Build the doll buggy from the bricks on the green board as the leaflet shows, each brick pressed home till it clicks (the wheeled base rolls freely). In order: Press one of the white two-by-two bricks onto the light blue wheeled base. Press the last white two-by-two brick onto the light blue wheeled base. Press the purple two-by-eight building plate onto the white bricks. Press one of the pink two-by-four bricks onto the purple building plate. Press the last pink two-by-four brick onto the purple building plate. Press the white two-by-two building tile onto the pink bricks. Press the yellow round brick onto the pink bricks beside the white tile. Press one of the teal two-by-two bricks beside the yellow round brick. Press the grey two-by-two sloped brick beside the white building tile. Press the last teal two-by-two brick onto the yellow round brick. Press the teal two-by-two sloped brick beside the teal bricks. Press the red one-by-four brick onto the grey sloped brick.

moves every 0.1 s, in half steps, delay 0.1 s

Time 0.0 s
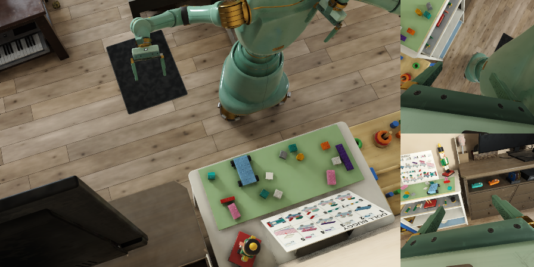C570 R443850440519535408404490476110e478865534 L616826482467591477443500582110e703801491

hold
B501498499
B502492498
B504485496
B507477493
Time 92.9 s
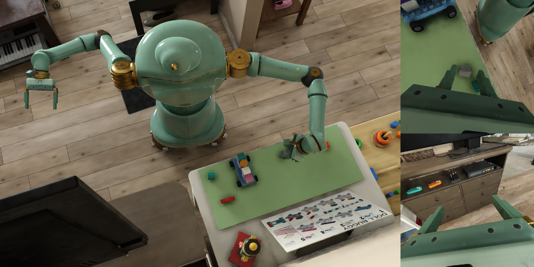C570 R317875416497536407401490499110e379872503 L589897372463592513532500595048e613844437

L500500500500500500500
hold
hold
L500510500500502500500
L502524500500504500500
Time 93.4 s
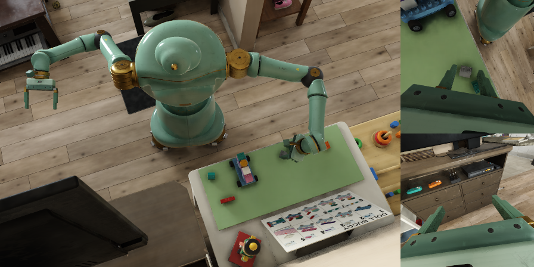C570 R317875416497536407401490499110e379872503 L589898372463592513533500594048e613844437

L502536498500504500500
L502542500
L500534500
L500522500
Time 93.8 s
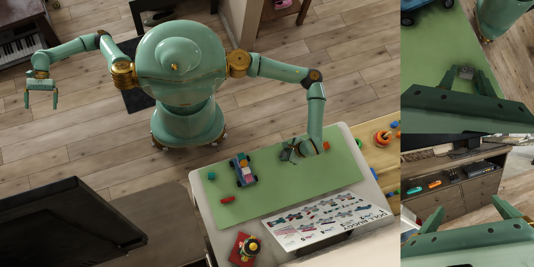C570 R317875416497536407401490499110e379872503 L589906371463592514535500594048e612846436

L500510500
hold
hold
L500498500500500500460
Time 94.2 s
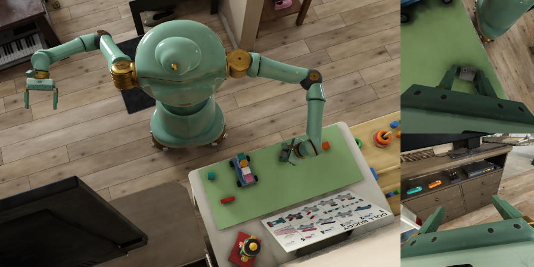C570 R317875416497536407401490499110e379872503 L589908371463592514535500594048e612847436

L500498500500500500460
L500500502500500500466
L500500502
hold
hold
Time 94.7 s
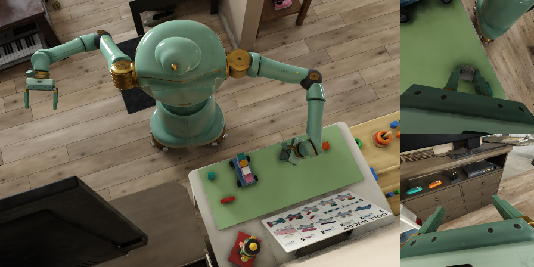C570 R317875416497536407401490499110e379872503 L589908371463592514535500594031e612847436

L496472496500496500500
L491450493500490500500
L485450490500478500500
L478464484500468500500
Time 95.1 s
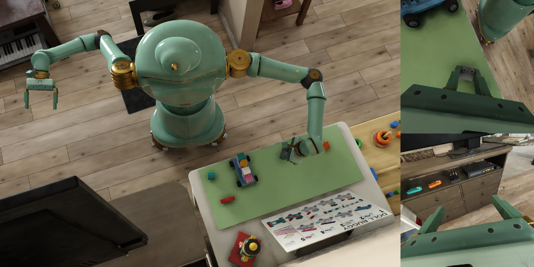C570 R317875416497535407401490499110e379872503 L588902370463592512530500596031e613845436

L474474481500464500500
L473478479500462500500
L473480479500462500500
L474482481498464500500
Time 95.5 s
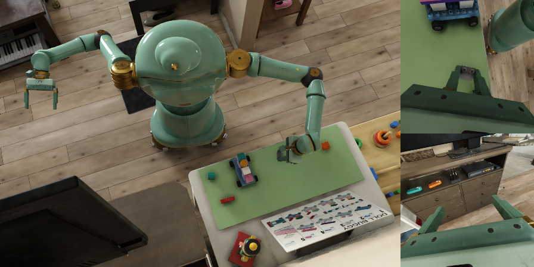C570 R317875416497536407401490499110e379872503 L582896366461592501502499600031e613845437

L474484481498462500500
L474484481500462500500
L476484481500464500500
L475484479498464500500
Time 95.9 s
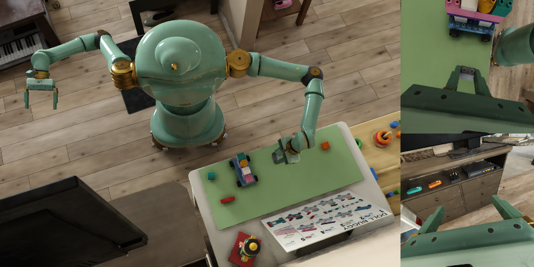C570 R317875416497536407401490499110e380872503 L577892362462592490474499597031e613845438

L476484481498462500500e500492498
L476484481500462500500
L476486481500462500500
L476486481500462500500
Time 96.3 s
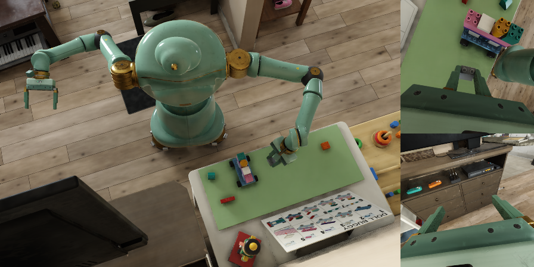C570 R317875416497536407401490499110e379872503 L571889357467592480448500585031e613843437

L478486480500462500500
L478486480498464500500
L478486480498464500500
L478486482500464500500
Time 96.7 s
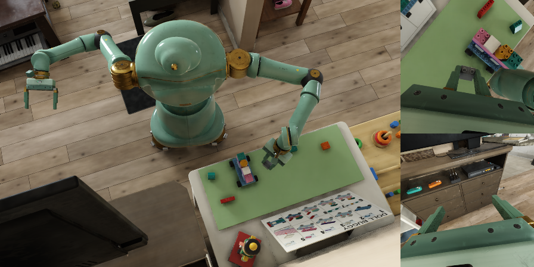C570 R317875416497536407401490499110e379872503 L566886353473592471426500568031e612843434

L478486482500462500500
L478488482500462498500
L476488483500462498500
L476488483498464500500
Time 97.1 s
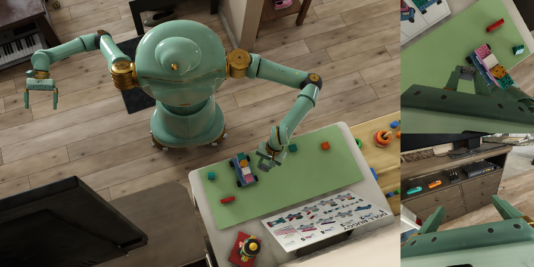C570 R317875416497536407401490499110e379872503 L561884349483592465410500544031e611843429

L478488482498464500500
L480488482500462500500e484486462
L478488482500462500500
L478488482500464500500
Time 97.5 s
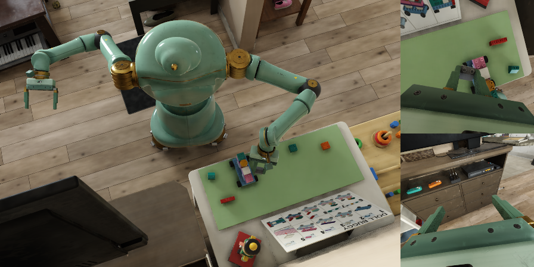C570 R317875416497536407401490499110e379872503 L557881344493592461401500517031e608841421

L478490484500464498500
L478492484500462498500
L478496484500462500500
L478500484500464500500
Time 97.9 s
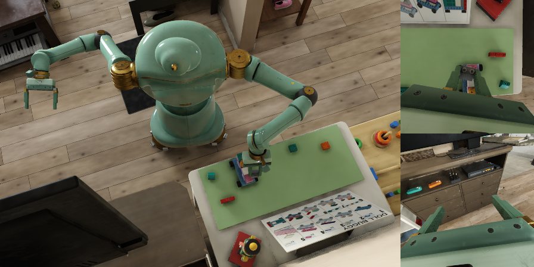C570 R317875416497536407401490499110e380872503 L552880341504592461401500489031e603839412

L483514488498470500500
L487528493498478500500
L492534499500488500500
L496530504
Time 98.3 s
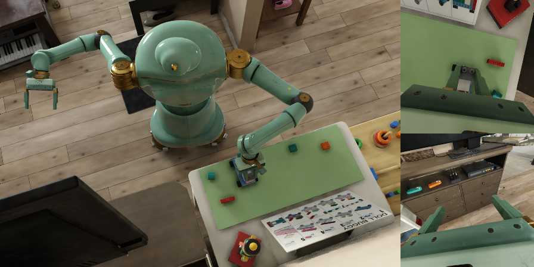C570 R317875416497536407401490499110e380872503 L548884339512592463405500469031e598840405

L498518504
hold
hold
hold
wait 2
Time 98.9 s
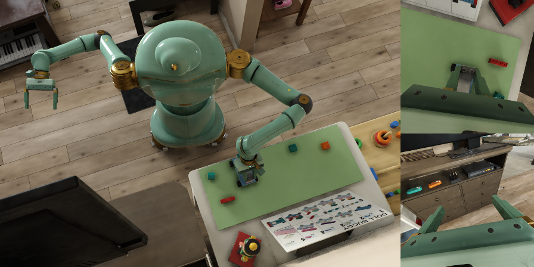C570 R317875416497536407401490499110e379872503 L548887339512592463405500468031e598842404

hold
L499500506
L497500512
L497500508
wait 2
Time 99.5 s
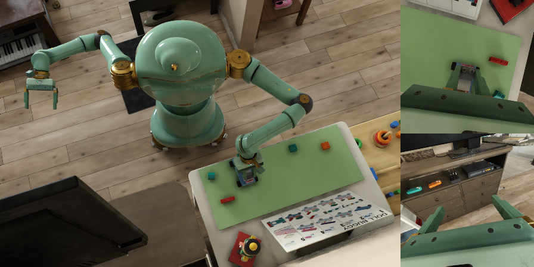C570 R317875416497535407401490499110e379872503 L547887340512592463405500468031e598842405

L500500502
hold
hold
hold
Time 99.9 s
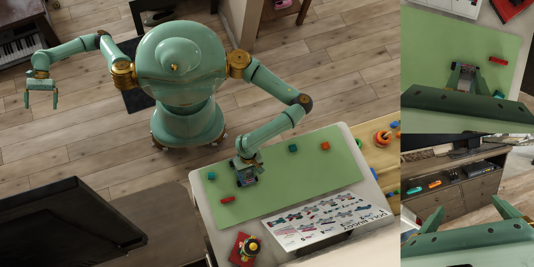C570 R317875416497536407401490499110e379872503 L547887340512592463405500468031e598842405

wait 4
L498500504
L499500506
L499500506
hold
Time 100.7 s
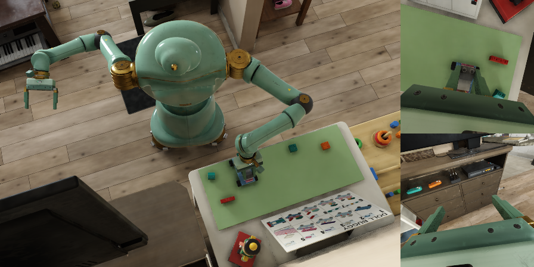C570 R317875416497536407401490499110e379872503 L547887341512592463405500468031e598842405

hold
hold
hold
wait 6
L500508502
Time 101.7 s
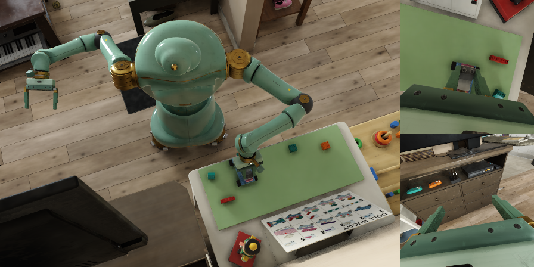C570 R317875416497536407401490499110e379872503 L547887341512592463405500468031e598842405

L500514504
L500522504
L502528500
L502530500
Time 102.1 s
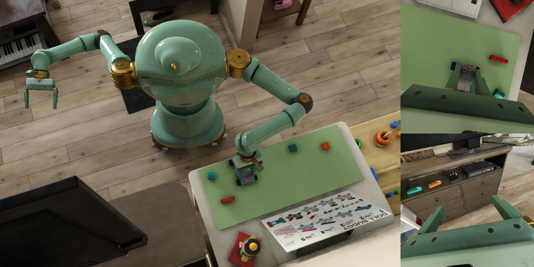C570 R317875416497535407401490499110e380872503 L547888342512592462405499468031e599842406

hold
L500518502
L500510500
L500508500
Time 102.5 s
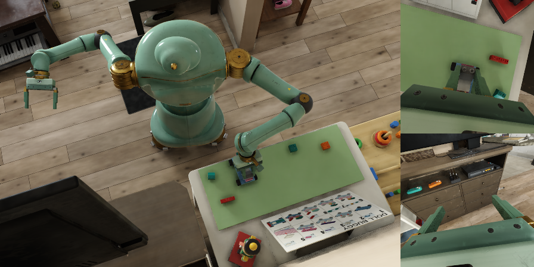C570 R317875416497535407401490499110e379872503 L547888342513591461405500468031e599843406

L498506500
L496506500502500500500
hold
hold
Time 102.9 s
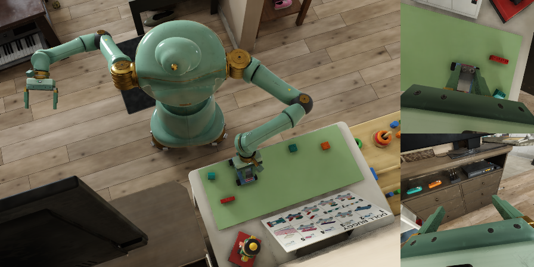C570 R317875416497535407401490499110e379872503 L547888342513592462405500468031e598842405

hold
hold
L500502502
L502498502
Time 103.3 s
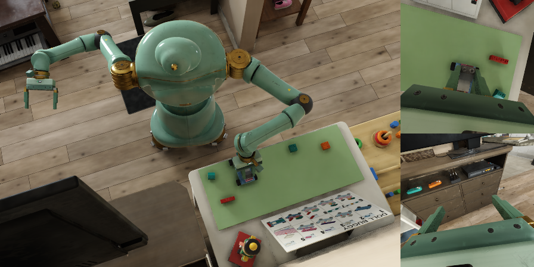C570 R317875416497535407401490499110e379872503 L546888342513592462405500468031e598842405

hold
hold
hold
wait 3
L500498504
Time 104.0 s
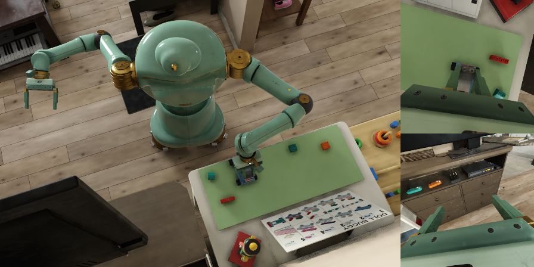C570 R317875416497535407401490499110e379872503 L547888342512592463405500468031e598842405

L501498506
hold
L498498502
hold
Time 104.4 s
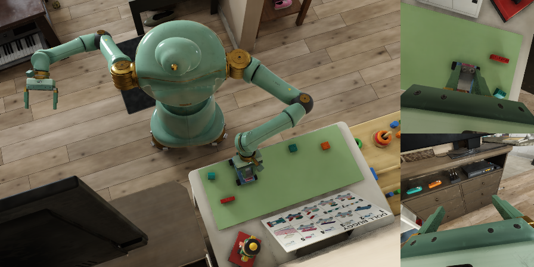C570 R317875416497535407401490499110e379872503 L547887343512592463405500468031e599842406

hold
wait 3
L500500504500498500500
L499500506
hold
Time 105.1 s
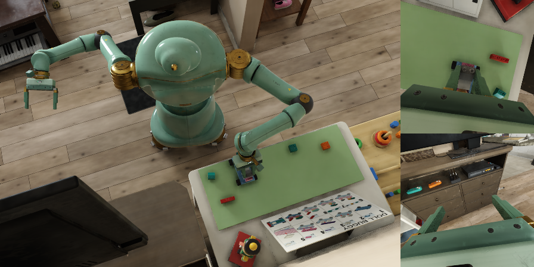C570 R317875416497536407401490499110e379872503 L547887343513592463405500467031e599842406

L498498502
hold
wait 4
L499500506
L497500510
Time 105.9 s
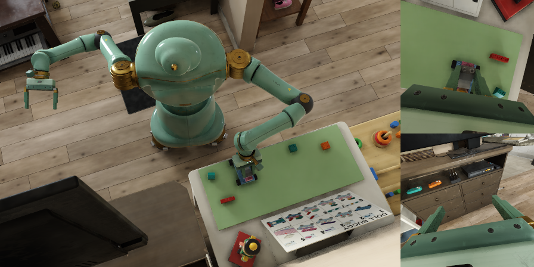C570 R317875416497536407401490499110e379872503 L546887343513592463405500467031e598842406

L499500508
hold
hold
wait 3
L497498508500502500500
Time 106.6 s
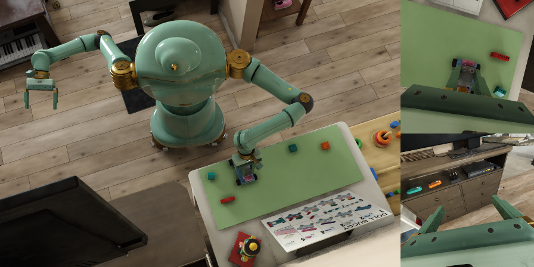C570 R317875416497536407401490499110e379872503 L546887345513592463405500467031e599842406

L494498515
hold
L498500504
hold
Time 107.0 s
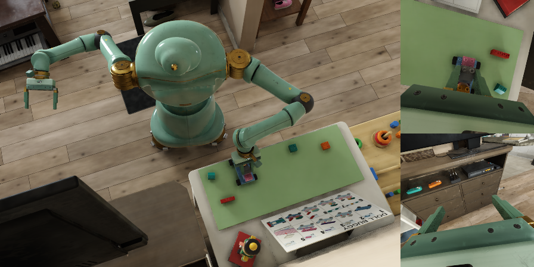C570 R317875416497536407401490499110e379872503 L545887347512592463405500468031e599842406

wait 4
L500504502
L500512502
L500518502
L500526502
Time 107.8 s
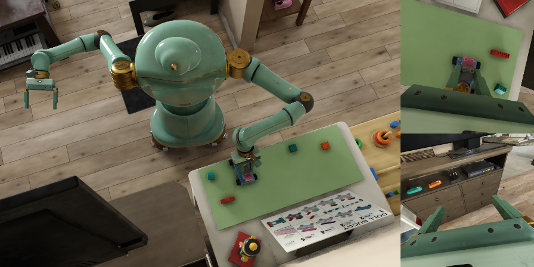C570 R317875416497535407401490499110e379872503 L545887347513591462405500468031e599842407

hold
hold
L502518500
L500510502
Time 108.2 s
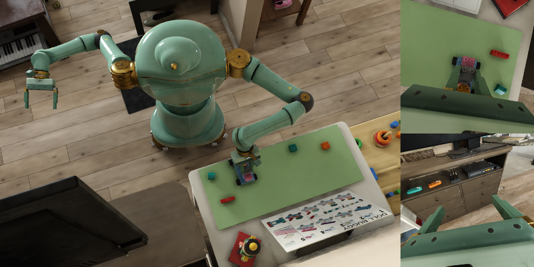C570 R317875416497535407401490499110e379872503 L545888347513591461405500468031e599842407

L498506500
L498506498
hold
L498506500
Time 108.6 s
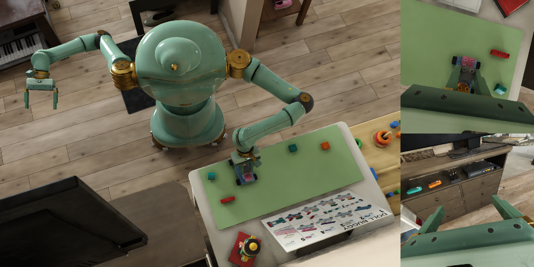C570 R317875416497535407401490499110e379872503 L545888347513592462405500468031e599842406

hold
hold
hold
L500502500
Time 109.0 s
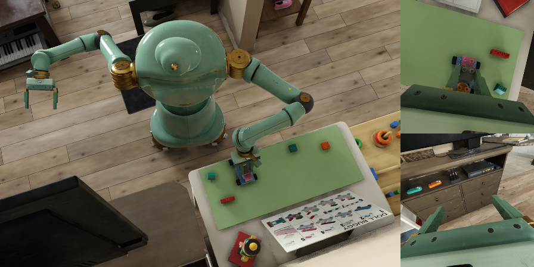C570 R317875416497535407401490499110e379872503 L545888347513592462405500468031e599842406

L502498502
hold
hold
hold
hold
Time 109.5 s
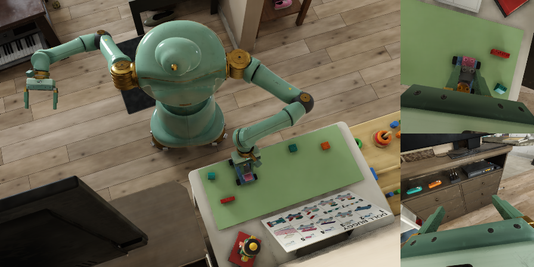C570 R317875416497535407401490499110e379872503 L545887347512592463405500468031e599842406

hold
hold
L502498498
hold
L502498498
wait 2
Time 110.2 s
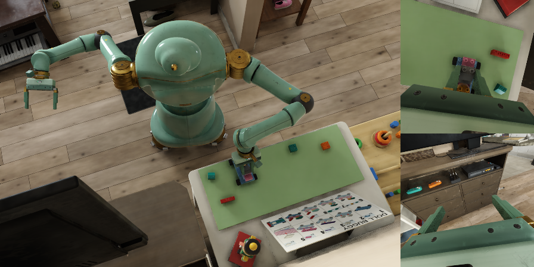C570 R317875416497536407401490499110e379872503 L545887346512592463405500468031e599842406

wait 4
L498500504
L497502506
hold
L500500502
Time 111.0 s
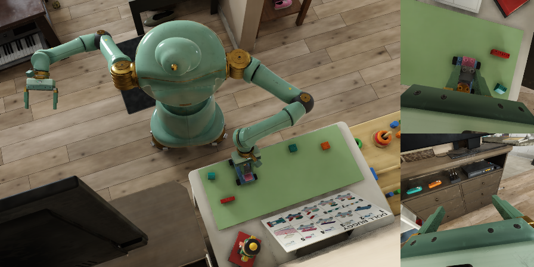C570 R317875416497536407401490499110e379872503 L545887347512592463405500468031e599842406

hold
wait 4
L498498504
L497498506
hold
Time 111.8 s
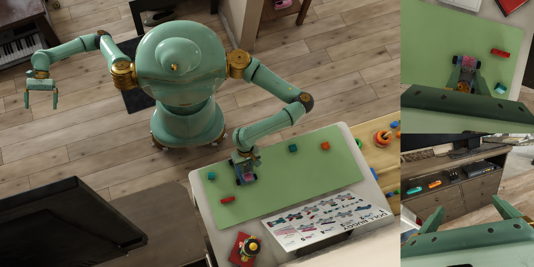C570 R317875416497536407401490499110e379872503 L545887347512592463405500468031e599842407

hold
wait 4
L497498506
L495498511
hold
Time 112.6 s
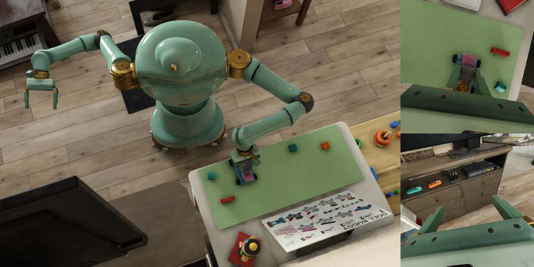C570 R317875416497536407401490499110e379872503 L544887349512592463405500468031e599842407

hold
hold
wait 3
L499506510
L498514518
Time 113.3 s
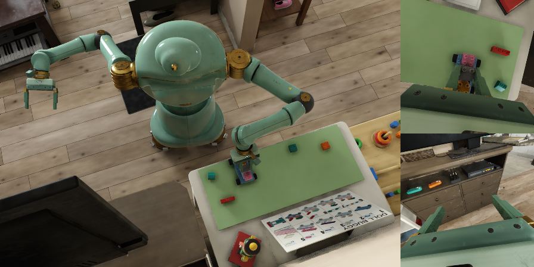C570 R317875416497536407401490499110e379872503 L544887349512592463405500468031e599842407

L498520514
L501526506
L500528502
L502526502
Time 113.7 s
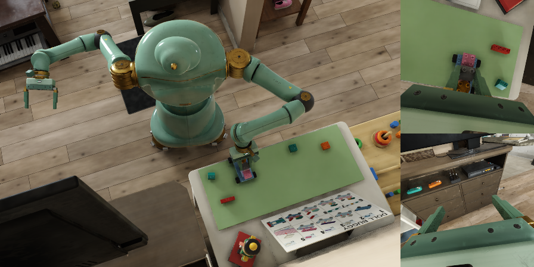C570 R317875416497535407401490499110e379872503 L543888351513591460405500468031e600842408

L502516502506500501500
L502508502
L500506500
L498504500
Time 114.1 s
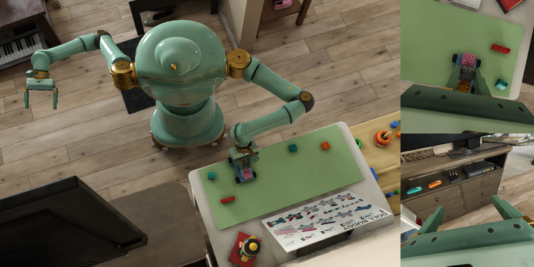C570 R317875416497536407401490499110e379872503 L543888351513591461405500468031e600842408

hold
L498504500
hold
hold
hold
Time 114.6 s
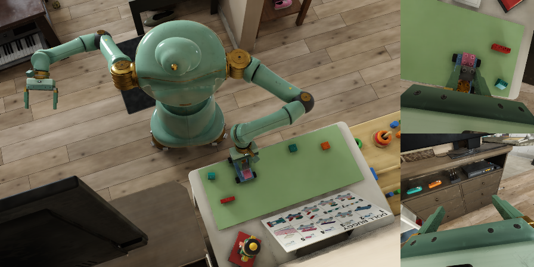C570 R317875416497535407401490499110e379872503 L543888351513592462405500468031e600842407

L500496500
L502490496
L508488481
L515492468
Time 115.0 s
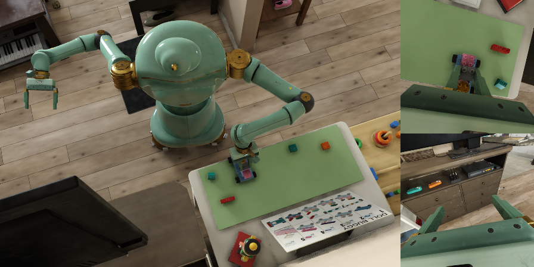C570 R317875416497536407401490499110e380872503 L544886350512592463405500468031e600842407

L514498466
L511504471
L504506483
L502506496
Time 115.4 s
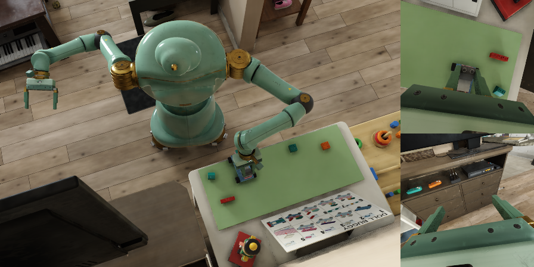C570 R317875416497536407401490499110e379872503 L546887343512592463405500468031e599842406

hold
hold
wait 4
L498506504
L497512506
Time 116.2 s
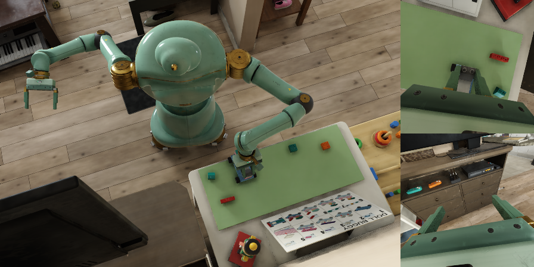C570 R317875416497536407401490499110e379872503 L546887343512592463405500468031e599842406

L499516506
L498518504
L500518502
L500512500
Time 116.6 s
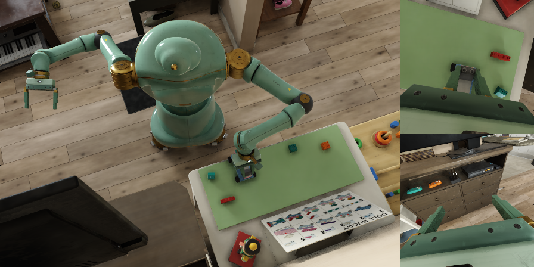C570 R317875416497535407401490499110e379872503 L546889344513592462405500468031e599844406

L500504500
L500494500
L498492498
L496492498
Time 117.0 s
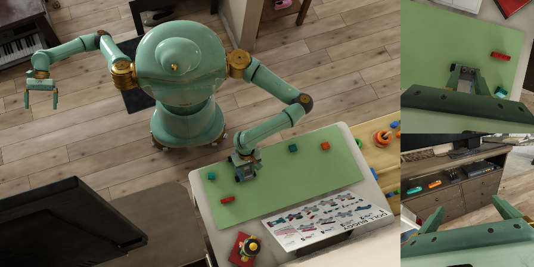C570 R318875416497536407401490499110e379872503 L546889344512592463405500468031e599843406

hold
hold
hold
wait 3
L500512502
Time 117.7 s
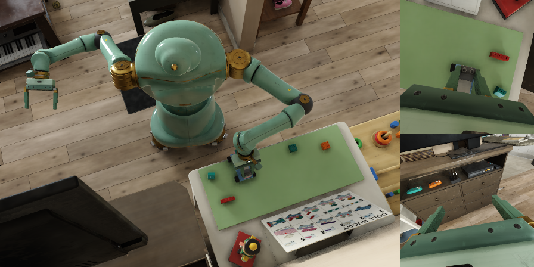C570 R317875416497536407401490499110e379872503 L545888344512592463405500468031e598843405

L500522502
L500518500
L500516500504500502500
L502508496
